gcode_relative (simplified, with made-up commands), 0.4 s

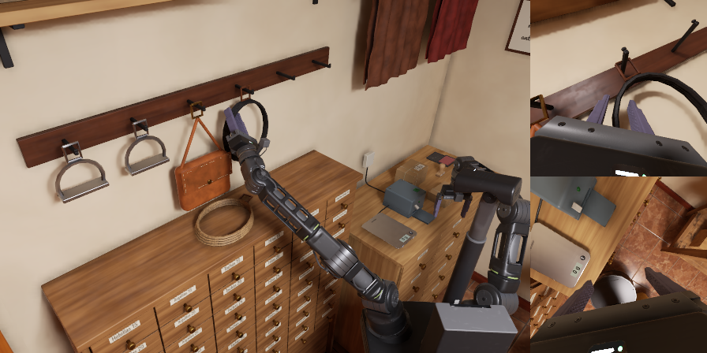R 549 -197 1068, 0 0 -100, 0 -100 0, 110. L 318 721 1641, 81 37 46, 59 -49 -64, 40. Camera -914 543 2225, 83 5 -56, 5 -100 0

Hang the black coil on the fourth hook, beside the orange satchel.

T1 G91 G1 X0.3 Y0.2 Z-0.1
T2 G91 G1 X-17.4 Y-7.3 Z-11.5
